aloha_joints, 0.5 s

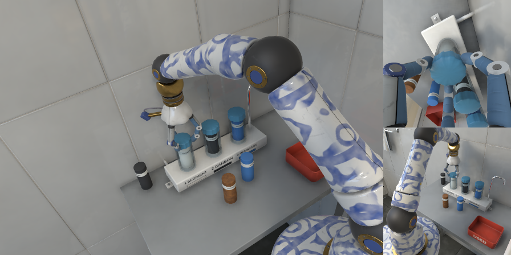R joints -14 37 0 75 0 67 70, 591 136 164, 1 1 -100, 57 -82 0, 51, tips 0 -33 146, 34 14 146, -25 18 146. Torso joints 522. Base. Camera -49 367 756, 72 -30 -63, -50 -85 -15
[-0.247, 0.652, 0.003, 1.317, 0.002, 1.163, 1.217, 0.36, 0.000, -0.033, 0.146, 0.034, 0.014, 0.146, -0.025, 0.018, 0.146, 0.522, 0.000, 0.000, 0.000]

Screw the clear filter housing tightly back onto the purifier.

[-0.250, 0.654, -0.002, 1.316, 0.005, 1.165, 1.236, 0.42, 0.000, -0.038, 0.146, 0.037, 0.016, 0.146, -0.030, 0.021, 0.146, 0.522, 0.000, 0.000, 0.000]
